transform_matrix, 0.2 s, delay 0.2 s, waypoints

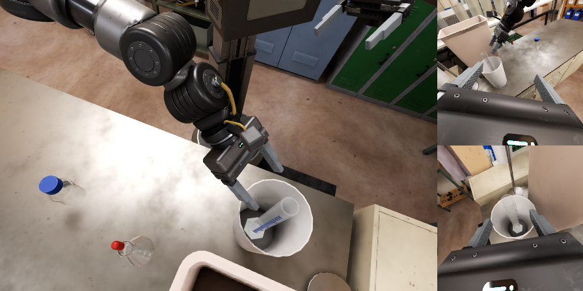R 590 -320 351, 67 38 -64, 50 -87 0, 80. L 393 -56 462, 28 -88 -38, -91 -13 -38, 110. Camera 662 -471 753, -40 23 -89, 39 92 6
right matrix: 0.556 0.498 0.666 0.590 0.321 -0.867 0.380 -0.320 0.767 0.003 -0.642 0.351; gripper: 0.080
left matrix: -0.290 -0.914 0.284 0.393 -0.453 -0.130 -0.882 -0.056 0.843 -0.385 -0.377 0.462; gripper: 0.110

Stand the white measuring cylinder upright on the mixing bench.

right matrix: 0.557 0.498 0.665 0.596 0.322 -0.867 0.380 -0.319 0.766 0.002 -0.643 0.349
left matrix: -0.290 -0.915 0.280 0.396 -0.450 -0.128 -0.884 -0.055 0.844 -0.382 -0.375 0.463
